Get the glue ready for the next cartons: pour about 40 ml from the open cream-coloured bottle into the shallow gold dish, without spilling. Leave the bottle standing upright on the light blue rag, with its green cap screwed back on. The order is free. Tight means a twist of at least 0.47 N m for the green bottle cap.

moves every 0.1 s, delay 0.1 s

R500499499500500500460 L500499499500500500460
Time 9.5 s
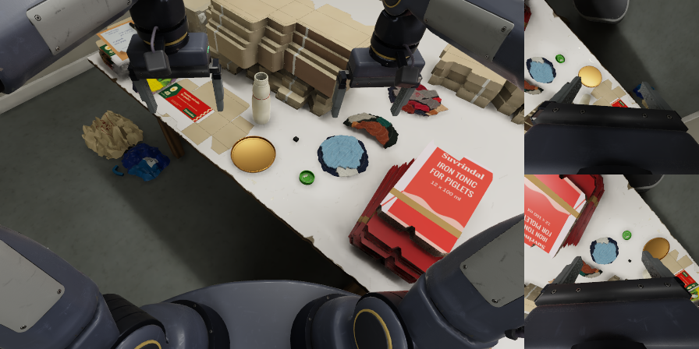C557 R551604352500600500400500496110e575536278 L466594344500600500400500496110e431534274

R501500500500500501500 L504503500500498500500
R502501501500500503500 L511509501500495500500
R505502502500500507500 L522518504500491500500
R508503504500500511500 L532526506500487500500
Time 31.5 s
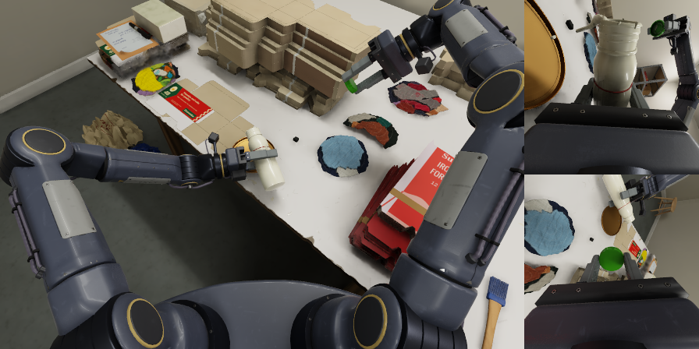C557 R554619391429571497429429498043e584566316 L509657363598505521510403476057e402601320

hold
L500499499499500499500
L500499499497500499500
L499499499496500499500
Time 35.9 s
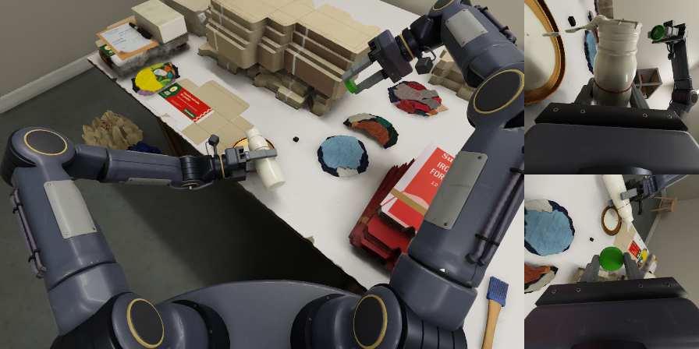C557 R554619391429571497429429498043e584566316 L509657363598503522507402483057e402602321

hold
L499498499502500501500
L499498499504501502500
R500499498501500498500 L499498499507501503500
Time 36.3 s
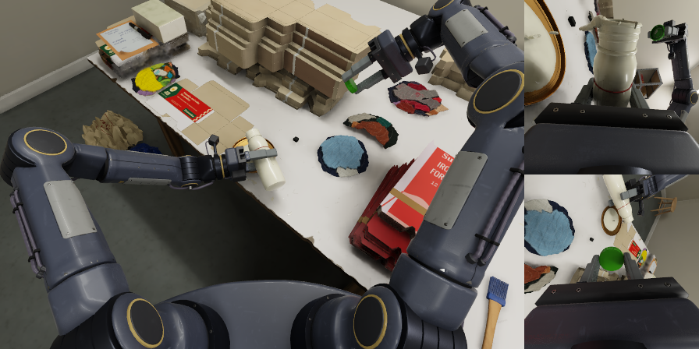C557 R554619391429571497429429498043e584566316 L509657363597504522508402481057e402601320

R501499497501500496500 L500499500510500504500
R503498496501500492500 L499499500510500504500
R504497495500500489500 L499499500509500503500
R504497494500500485500 L499499500506500502500
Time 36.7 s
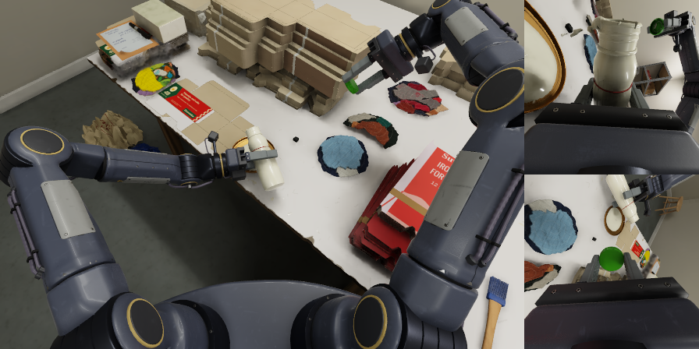C557 R554619391434575498425434498043e583564315 L509657363597506522513406469057e402601320

R505497493501500483500 L500499500505500502500
R506495493501500482500 L499498500504500502500
R507495493501500482500 L499498500504500501500
R507495493501500481500 L499498500504500501500
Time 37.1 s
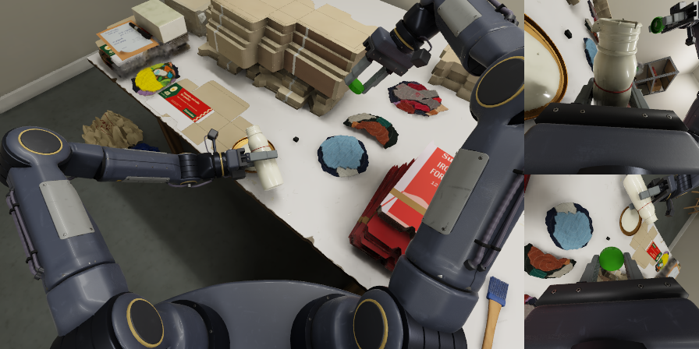C557 R557618388456590499410456497043e576555310 L508657364597508522516409461057e402600320

R507496492500500482500 L500498500503500501500
R506495492500500482500 L500497500504500502500
R507494493501500482500 L500497500504500502500
R506494494501500483500 L499496500504500502500
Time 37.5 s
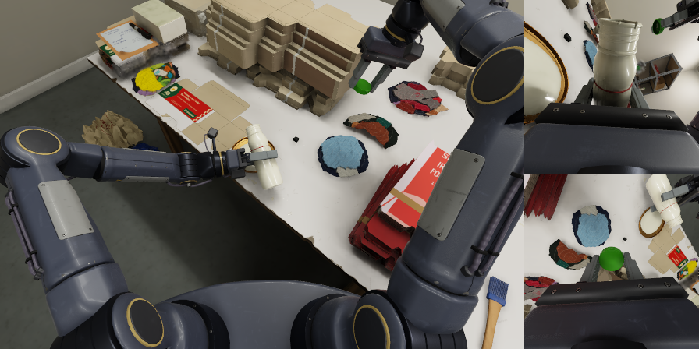C557 R560616385480598499402480497043e569550307 L508657364597508523518412456057e401600319

R505495494501500486500 L499496500505500502500
R504497495500500490500 L499495502508500503500
R503497497500497494500 L498494503511500504500
R501498498500481497500 L497493505514500505500
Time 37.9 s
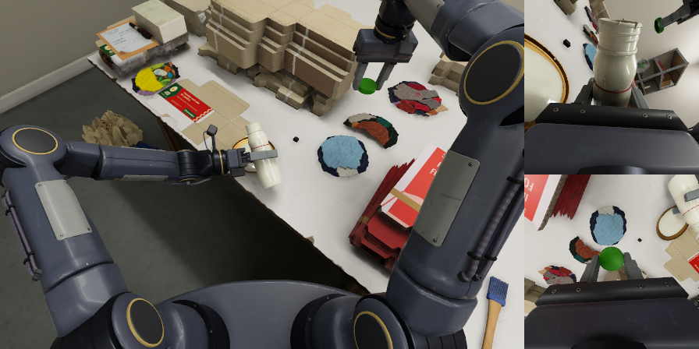C557 R562614384499600500400499497043e566548305 L508655365597510523521417448057e401598319

R500499499500463499500 L497493506516500506500
R500500499500455500500 L497493508517500507500
R500500499500453500500 L497493509518500508500
R500499498500453500500 L501494510518501507500
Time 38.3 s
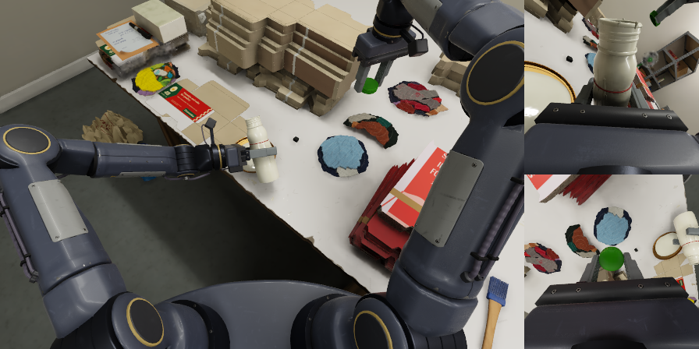C557 R562614384500600500415500448043e568548305 L507653368596513526528434430057e400596318

R500499498500452500500 L508495510519502506500
R500499499500452500500 L526496510518504505500
R500499499500452500500 L542497509516506505500
R500499499500452500500 L551496508516508504500
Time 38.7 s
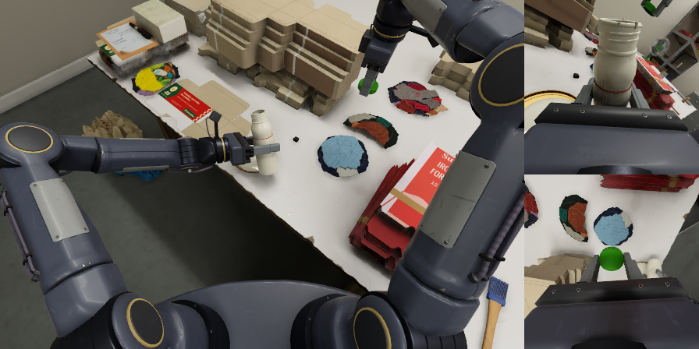C557 R562614384500600500467500406043e571549306 L513651373596514526529458414057e406599322

R500500499500452500500 L551496509516508504500
R500500499500454500500 L549496509514506504500
R500499499500454500500 L550497509512506503500
R500499498500453500500 L550498509511505503500
